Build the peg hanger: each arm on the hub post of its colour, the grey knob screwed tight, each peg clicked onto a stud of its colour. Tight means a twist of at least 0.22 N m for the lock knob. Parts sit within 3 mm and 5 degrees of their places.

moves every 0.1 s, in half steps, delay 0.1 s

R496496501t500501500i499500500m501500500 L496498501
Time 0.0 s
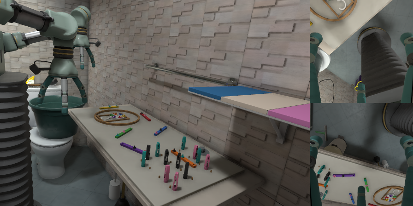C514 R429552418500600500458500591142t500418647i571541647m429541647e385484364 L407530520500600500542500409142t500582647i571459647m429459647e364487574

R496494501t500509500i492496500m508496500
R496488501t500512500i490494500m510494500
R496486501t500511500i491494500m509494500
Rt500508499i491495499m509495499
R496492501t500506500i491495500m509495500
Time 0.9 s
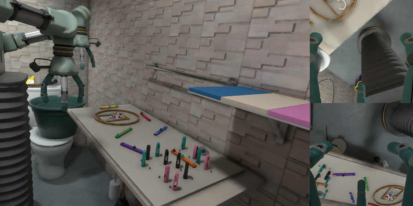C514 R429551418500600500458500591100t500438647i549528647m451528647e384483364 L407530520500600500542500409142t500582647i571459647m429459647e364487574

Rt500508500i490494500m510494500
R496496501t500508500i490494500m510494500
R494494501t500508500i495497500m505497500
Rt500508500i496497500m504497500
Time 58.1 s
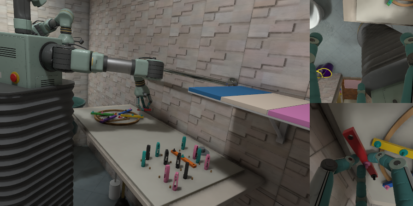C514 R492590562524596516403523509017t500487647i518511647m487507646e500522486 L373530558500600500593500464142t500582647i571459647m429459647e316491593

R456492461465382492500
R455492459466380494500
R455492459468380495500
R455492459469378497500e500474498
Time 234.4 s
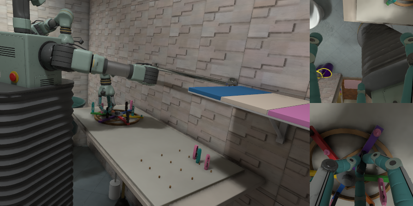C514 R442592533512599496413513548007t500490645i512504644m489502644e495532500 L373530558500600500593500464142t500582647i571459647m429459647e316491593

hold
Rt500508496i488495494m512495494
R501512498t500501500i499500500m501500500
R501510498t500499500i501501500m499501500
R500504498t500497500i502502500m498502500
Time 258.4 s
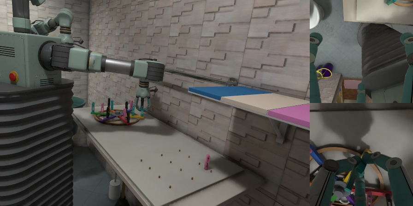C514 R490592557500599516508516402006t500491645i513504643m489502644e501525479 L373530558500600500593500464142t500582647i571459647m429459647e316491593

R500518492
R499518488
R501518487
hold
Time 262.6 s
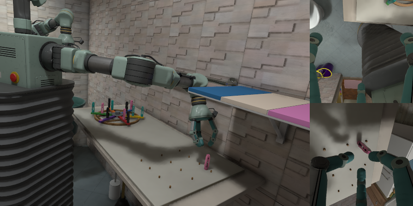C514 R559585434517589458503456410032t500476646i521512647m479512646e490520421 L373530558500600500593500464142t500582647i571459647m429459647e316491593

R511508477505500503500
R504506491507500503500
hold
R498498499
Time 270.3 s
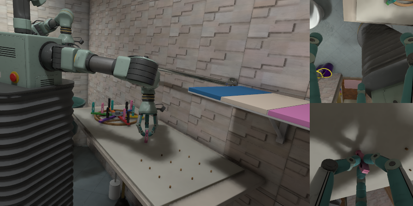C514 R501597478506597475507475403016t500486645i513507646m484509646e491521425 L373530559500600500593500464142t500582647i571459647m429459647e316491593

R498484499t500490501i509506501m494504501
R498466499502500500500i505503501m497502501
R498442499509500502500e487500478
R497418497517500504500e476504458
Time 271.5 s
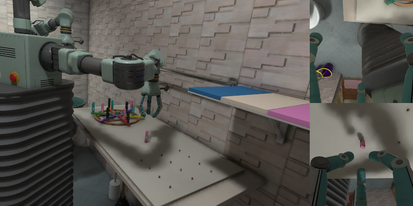C514 R501572478500600500508500400033t500476646i521512647m479512647e482521410 L373530559500600500593500464142t500582647i571459647m429459647e316491593

hold
hold
B496500499
B483498498
B467496496
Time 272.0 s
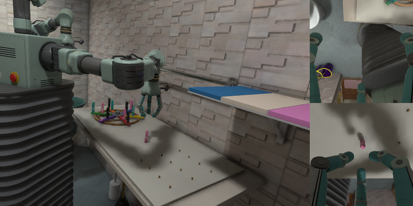C514 R501572477500600500508500400033t500476646i521512647m479512647e482521410 L373530558500600500593500464142t500582647i571459647m429459647e316491593

B455494495
B453494494
B460495495
R500498508 B475497496
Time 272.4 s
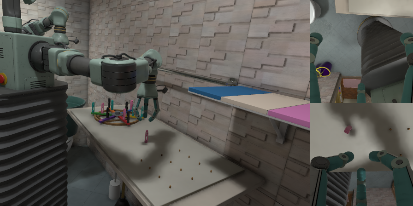C514 R496572455500600501506501400033t500476646i521512647m479512647e475521387 L369529538500600501593500462142t500582647i571459647m429459647e313491574

hold
hold
hold
hold
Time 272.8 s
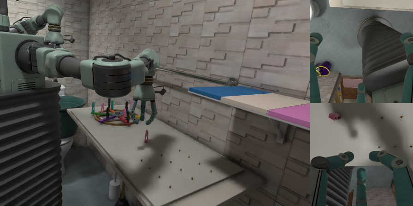C514 R495572452500600500506500400033t500476646i521512647m479512647e476521387 L369530536500600500593500462142t500582647i571459647m429459647e312492572

hold
hold
hold
hold
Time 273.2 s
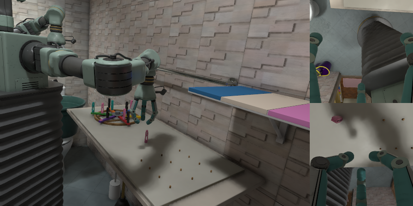C514 R495572453500600500505500400033t500476646i521512647m479512647e475521386 L369530536500600500593500462142t500582647i571459647m429459647e313491573

hold
hold
hold
hold
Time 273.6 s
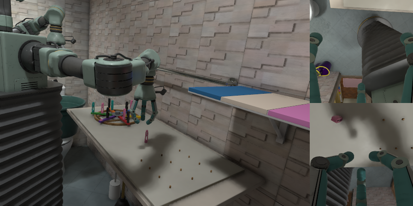C514 R495572453500600500506500400033t500476646i521512647m479512647e475521386 L369530537500600500593500462142t500582647i571459647m429459647e313491572

hold
R502506516t500497500i502501500m497502500
R507518539
R515536572500498500500
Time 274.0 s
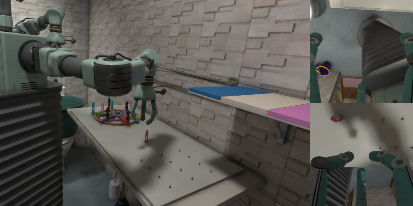C514 R496573454500600500506500400035t500474646i522513647m478513647e476521388 L369530536500600500593500462142t500582647i571459647m429459647e313491572

R521550596
R521558606500496500500
R520560602
R514556575
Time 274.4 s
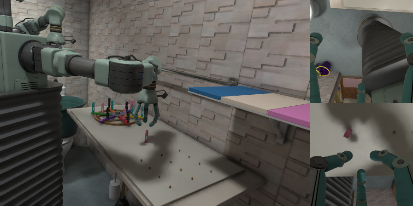C514 R499581468500600499507500400038t500473646i523513647m476514647e486521402 L369530537500600500593500462142t500582647i571459647m429459647e313491572

R507550546
R501532520
R499516506
hold
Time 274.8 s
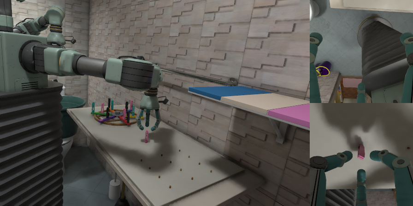C514 R501589476500600499507499400038t500473646i523513647m476514647e488521407 L369530537500600500593500462142t500582647i571459647m429459647e313491572

hold
hold
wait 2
R496520499t500505500i495497500m505497500
R496542499
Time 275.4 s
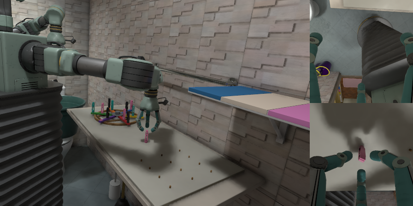C514 R501589477500600500507500400038t500473646i523513647m476514647e489521408 L369530536500600500593500462142t500582647i571459647m429459647e313491572

R496546499t500505500i495497500m505497500
R498532500t500505500i494497499m505497499
Rt500505500i494497499m505497499
Rt500505500i495497500m505497500
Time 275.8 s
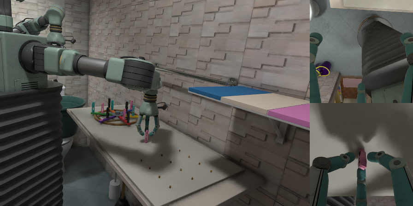C514 R501596477500600500507500400026t500479646i518510647m482511647e489521409 L369530536500600500593500462142t500582647i571459647m429459647e313491572

Rt500505500i496498500m504498500
R498494499t500505500i496498500m504498500
R496476499t500505500i499500500m500501500
R492458502502496500500t500505500m500501500
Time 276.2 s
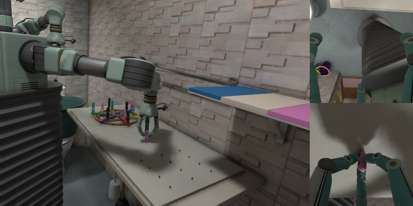C514 R501596477500600500507500400015t500485647i513507647m486508647e489521409 L369530536500600500593500462142t500582647i571459647m429459647e313491572

R473448517502488500500t500505500
R450452530500478500500t500505500
R418464552500464498500t500503498i494497497m505497497
R395474570498452499500t500508495i485491492m514491492
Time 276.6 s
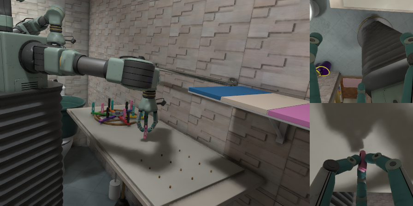C514 R496589480500600500514500401012t500491647i513508647m485509647e490521411 L369530536500600500593500462142t500582647i571459647m429459647e313491572

R379482580498446499500t500514491i477486485m523486486
R372484584498442499500t500516490i476486483m524487484e532492616 Le502500500
R370484584500442498500i477488484
R370484584500442498500m523489485
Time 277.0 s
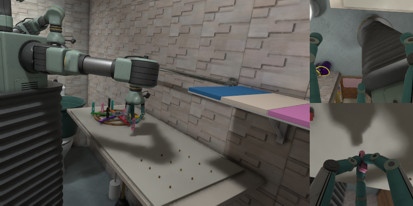C514 R481587491501600499539499408007t500492645i511505646m487506646e493520422 L369530537500600500593500462142t500582647i571459647m429459647e313491572

R370484584498442499500
R370484584498442500500i476489484
R370484584498440500500
R371484582498442500500e477482672
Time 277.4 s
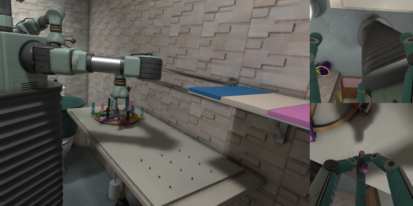C514 R458585506503600499569497428007t500493645i511505646m487507646e496518453 L369530536500600500593500462142t500582647i571459647m429459647e313491572

R380488576498446500500
R396492564498454500500
R427506546500468500500
R455518527500480500500
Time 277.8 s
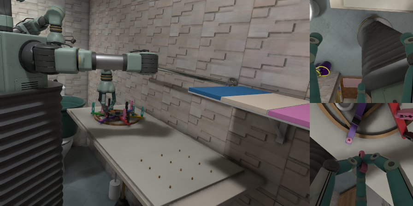C514 R440583518503600498587496451007t500493645i511505646m487507646e491516476 L369530537500600500593500462142t500582647i571459647m429459647e313491572

R478520511
hold
hold
hold
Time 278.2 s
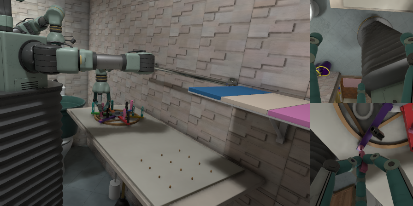C514 R436586521503600498590496456007t500493645i511505646m487507646e489517480 L369530536500600500593500462142t500582647i571459647m429459647e313491572

Ri476490484m524490485
hold
hold
hold
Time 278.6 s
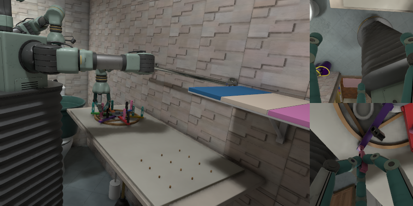C514 R436586521503600498590497456007t500493645i511505646m487507646e489517480 L369530536500600500593500462142t500582647i571459647m429459647e313491572

R500498498
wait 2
R497500503503506497500
R495502505505510497500i475491483
R493504506503510497500
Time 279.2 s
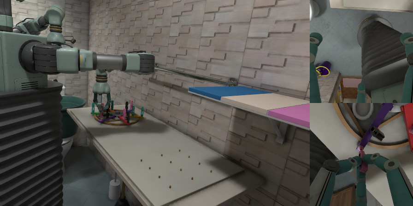C514 R436587521503600499589497455007t500493645i511505646m487507646e489518480 L369530536500600500593500462142t500582647i571459647m429459647e313491572

R495506503501506498500
R496510501
R498512499
R498516499 L498498499
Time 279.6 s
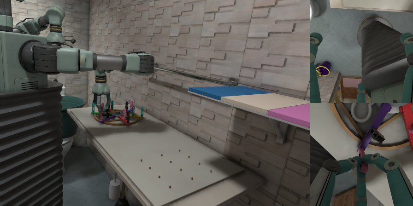C514 R436588522505600500587496452007t500493645i511506646m487507646e489518481 L369530537500600500593500462142t500582647i571459647m429459647e313491572

R498518499
R498524499
R498532499t500513492m525491485
R498530499
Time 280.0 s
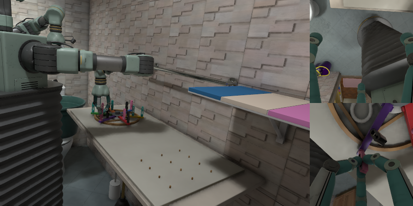C514 R436590522505600500587496451006t500493644i511506646m487507646e489520481 L369530536500600500593500462142t500582647i571459647m429459647e313491572

hold
R500520498500500500500t500514492i478487485m522487486
hold
hold
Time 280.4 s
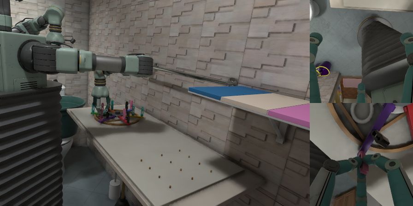C514 R435591522505600500587496451006t500494644i511506645m487508645e489521482 L369530536500600500593500462142t500582647i571459647m429459647e313491572

hold
Rt500507496i488493494m512494494
R501516498t500499500i499500500m501500500
R501514498t500498500i501501500m499501500
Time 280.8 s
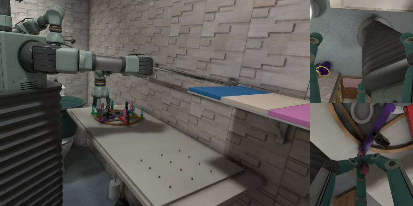C514 R435592522505600501587496451006t500494643i511505645m486506645e488521482 L369530537500600500593500462142t500582647i571459647m429459647e313491572

R501506496t500496501i502503500m498502500
R499482496t500496500i503503500m498503500
R499456496t500489501i507506500m494506500
R501426496t500488502i508506501m492506501
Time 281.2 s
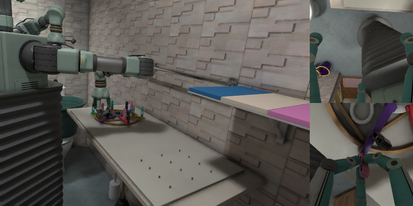C514 R436593522505600500587496451013t500490644i514507645m484508645e489522481 L369530537500600500593500462142t500582647i571459647m429459647e313491572

R504410493t500489502i506504501m495504501
R519420483m499501501
R535442473t500496501
R563464452499500502500
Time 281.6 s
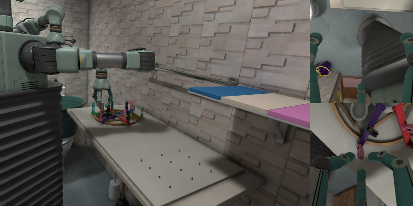C514 R437580520505600501587496451031t500478646i520512646m478513646e490514479 L369530537500600500593500462142t500582647i571459647m429459647e313491572

R585474435
R603478416499500504500
R609478404
R609478396501500504500
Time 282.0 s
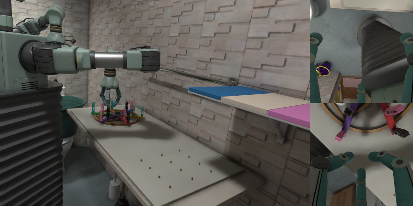C514 R451576511503600500587497451032t500476647i520512646m479512646e494512461 L369530537500600500593500462142t500582647i571459647m429459647e313491572

R606478393
R597478391499500502500
R588478395499500502500
R569482410
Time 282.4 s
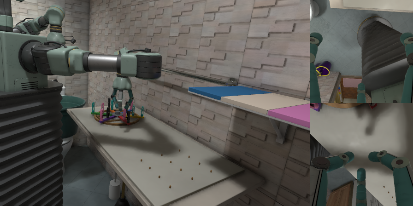C514 R468573494501600501587499451032t500476647i520512646m479512646e495515432 L369530536500600500593500462142t500582647i571459647m429459647e313491572

R552486432
R529492458
hold
R503496493
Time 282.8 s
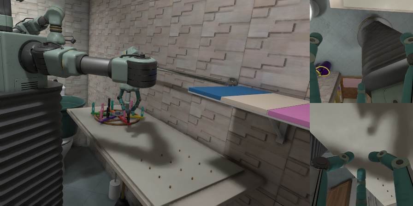C514 R477571483500600501587500451032t500476647i520512646m479512646e491519415 L369530536500600500593500462142t500582647i571459647m429459647e313491572

R500496498500500500500
R498496499
hold
hold
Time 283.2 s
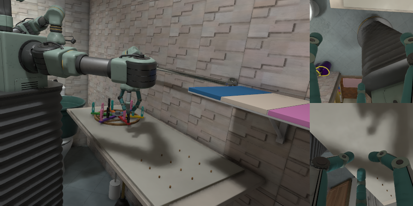C514 R477571483500600500587500451032t500476647i520512646m479512646e491520414 L369530537500600500593500462142t500582647i571459647m429459647e313491572

R494502520500482500500
R493506547500460500500
R489514585500428500500
R488520616500404498500
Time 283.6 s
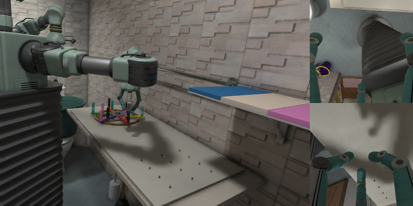C514 R477572488500600500594500467032t500476647i520512646m479512646e493518420 L369530536500600500593500462142t500582647i571459647m429459647e313491572

R485526637500386498500e523466651
R485528645500378498500e515468659
R483526638500382500500e504470649
R486526623500394500500
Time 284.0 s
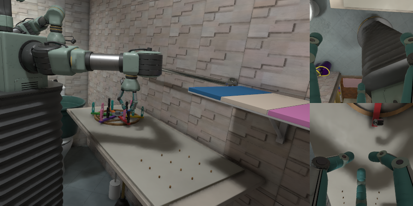C514 R475576508500600500598500522032t500476647i520512646m479512646e496514438 L369530537500600500593500462142t500582647i571459647m429459647e313491572

R488530589502422500500
R493534555502450500500
R495528524
hold
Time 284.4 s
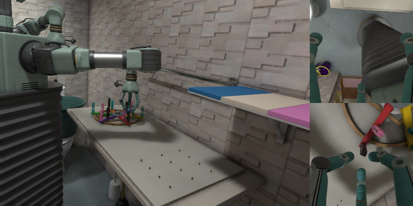C514 R474582522500600500580500560032t500476647i520512646m479512646e495512455 L369530537500600500593500462142t500582647i571459647m429459647e313491572

hold
hold
hold
R494512499
R494526499
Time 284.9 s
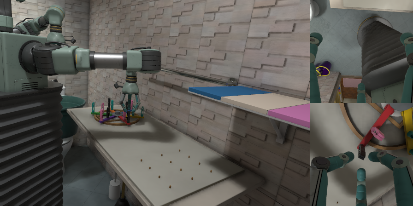C514 R474583523500600500579500562032t500476647i520512646m479512646e495513457 L369530537500600500593500462142t500582647i571459647m429459647e313491572

R494538499
R494538499
R496526499
hold
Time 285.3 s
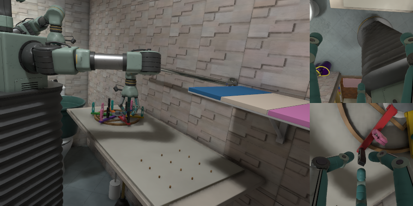C514 R473589523500600500579500562032t500476647i520512646m479512646e495516458 L369530537500600500593500462142t500582647i571459647m429459647e313491572

hold
hold
hold
R498498499500498500500t500505500i497498500m504498500
R498500499
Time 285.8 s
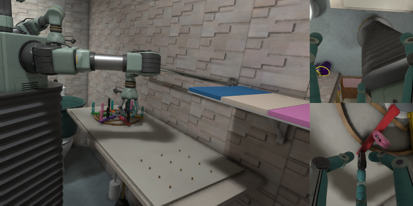C514 R473590523500600500579500562032t500476647i520512646m479512646e495516458 L369530537500600500593500462142t500582647i571459647m429459647e313491572

Rt500505500i497498500m504498500
Rt500505500i497498500m504497500
Rt500505500i497498500m504497500
Rt500505500i497498500m504497500
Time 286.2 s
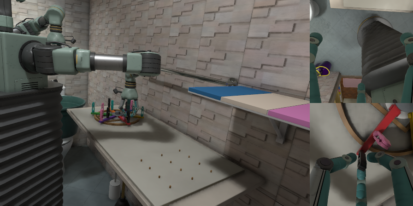C514 R473591523500600500578500562021t500483647i517510646m484509647e495516458 L369530537500600500593500462142t500582647i571459647m429459647e313491572

Rt500505500i496498500m505498500
Rt500505500m505498500
Rt500505500i499499500m501500500
R498498499t500504498i495498498m505497497
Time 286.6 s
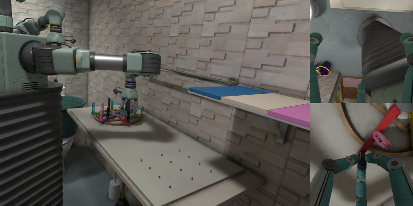C514 R473591523500600500578500562013t500488647i515508647m487507647e495516458 L369530537500600500593500462142t500582647i571459647m429459647e313491572

R500506498t500510494i486492492m515492491
R500514498t500516489i478487485m523487484
R497514497t500517489i477487484m524487483
R497512497
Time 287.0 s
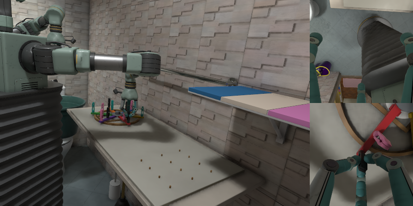C514 R473591523500600500578500562008t500491645i513507645m489506645e495516458 L369530537500600500593500462142t500582647i571459647m429459647e313491572

Rt500515491m523488485
hold
hold
R501510494
R502512491
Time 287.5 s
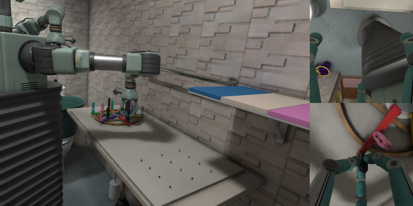C514 R473592523500600501578499562008t500491645i513507645m489506645e495517458 L369530536500600500593500462142t500582647i571459647m429459647e313491572

R502514491
R500516492
Ri478489486m523489485
R499516494
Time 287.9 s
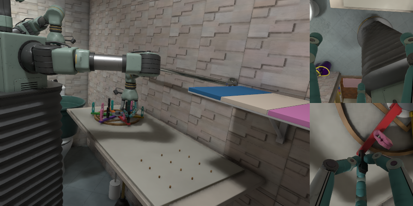C514 R473592523500600501578499562008t500492645i513507645m489506645e495517457 L369530536500600500593500462142t500582647i571459647m429459647e313491572

R499516494t500515491i478488486m522488485
hold
hold
R499514494t500508496i488494494m512493494
R499512494t500501500i499500500m501500500
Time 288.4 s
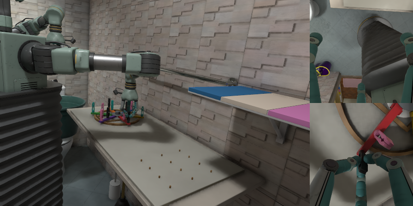C514 R473592522500600501578499562007t500492645i513506645m489506645e495517457 L369530536500600500593500462142t500582647i571459647m429459647e313491572

Rt500499500i501501500m499501500
R499506496t500497500i502502500m498502500
R500488498t500496500i502502500m497502500
R497466497t500488500i506505500m493505500
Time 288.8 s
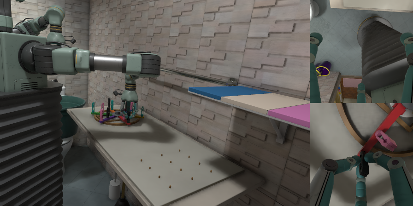C514 R473593522500600500578500562011t500490645i516507645m487506645e495517457 L369530537500600500593500462142t500582647i571459647m429459647e313491572

R497436497t500489501i507507501m493504501
R494412493t500491501i507506501
R493400477t500496501i502502501m497502501
R489404455t500498501i499499501
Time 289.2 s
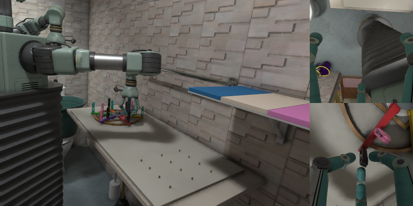C514 R474584522500600500578500562031t500478646i523513646m481511646e495513455 L369530536500600500593500462142t500582647i571459647m429459647e313491572

R486424425
R483446403i498499500
R480468390
R479482392
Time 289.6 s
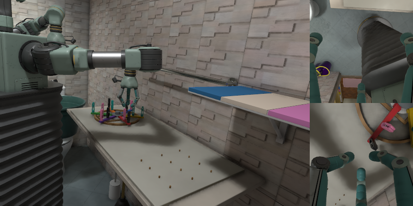C514 R472573512500600500578500562032t500477646i521512647m480511646e496510446 L369530537500600500593500462142t500582647i571459647m429459647e313491572

R481490410
R486494433
R491496461
hold
